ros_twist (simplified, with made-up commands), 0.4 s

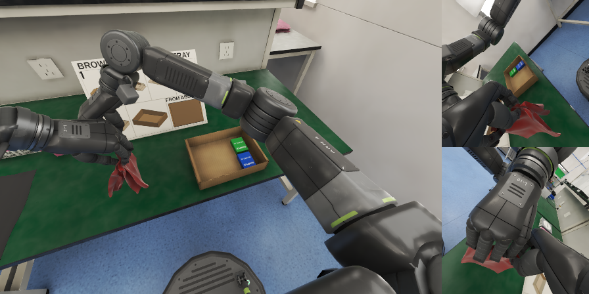R 494 143 202, 0 1 -100, -11 99 1, 0, tips 16 44 122, 23 57 125, 4 56 124, -12 52 122, -28 54 109. L 420 133 203, 20 0 -98, -10 99 -2, 0, tips 15 -45 122, 21 -58 125, 4 -58 125, -13 -54 122, -28 -55 109. Base. Head -17 43. Camera 148 -23 536, 58 -22 -78, -29 -96 5

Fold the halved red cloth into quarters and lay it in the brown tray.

right_twist: {linear: {x: 0.000, y: -0.003, z: 0.000}, angular: {x: 0.00, y: 0.00, z: 0.00}}
right_gripper: {position: 0.000}
right_thumb: {thumb_x: 0.000, thumb_y: 0.000, thumb_z: 0.000}
right_index: {index_x: 0.000, index_y: 0.000, index_z: 0.000}
right_middle: {middle_x: 0.000, middle_y: 0.000, middle_z: 0.000}
right_ring: {ring_x: 0.000, ring_y: 0.000, ring_z: 0.000}
right_little: {little_x: 0.000, little_y: 0.000, little_z: 0.000}
left_twist: {linear: {x: 0.000, y: -0.003, z: 0.000}, angular: {x: 0.00, y: 0.00, z: 0.00}}
left_gripper: {position: 0.000}
left_thumb: {thumb_x: 0.000, thumb_y: 0.000, thumb_z: 0.000}
left_index: {index_x: 0.000, index_y: 0.000, index_z: 0.000}
left_middle: {middle_x: 0.000, middle_y: 0.000, middle_z: 0.000}
left_ring: {ring_x: 0.000, ring_y: 0.000, ring_z: 0.000}
left_little: {little_x: 0.000, little_y: 0.000, little_z: 0.000}
cmd_vel: {linear: {x: 0.030, y: -0.235}, angular: {z: -0.086}}
head: {pan: 0.00, tilt: 0.00}
